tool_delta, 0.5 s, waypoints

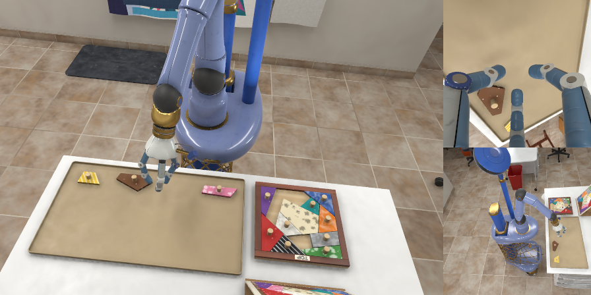R -124 787 617, -11 93 -34, -74 -30 -60, 36, tips 0 -26 146, 23 13 147, -22 13 147. Base. Camera 1788, 5 72 70, 100 -7 0

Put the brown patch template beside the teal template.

R396510518530478510500t500501500i500501500m500500500 B500500500
